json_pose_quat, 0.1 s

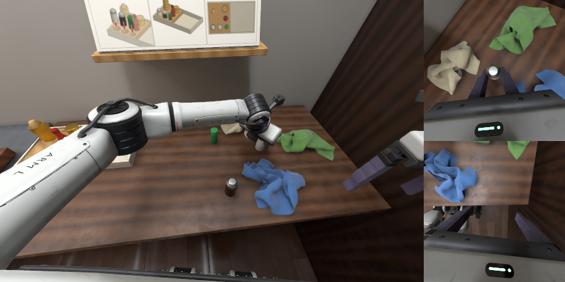R 328 -388 958, 0 -1 -100, 0 -100 1, 128. L 561 -174 845, 37 -33 -87, -67 -74 0, 37. Base. Head 3 49. Camera 148 4 1305, 66 3 -75, 5 -100 0
{"right": {"position": [0.328, -0.388, 0.958], "rotation": [0.003, 1.000, 0.000, 0.000], "gripper": 0.128}, "left": {"position": [0.561, -0.174, 0.845], "rotation": [0.093, 0.902, -0.346, 0.240], "gripper": 0.037}, "base": [0.000, 0.000, 0.000], "head": [0.052, 0.850]}

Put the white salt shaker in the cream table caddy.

{"left": {"position": [0.561, -0.173, 0.865], "rotation": [0.093, 0.902, -0.346, 0.241], "gripper": 0.018}, "head": [0.050, 0.848]}
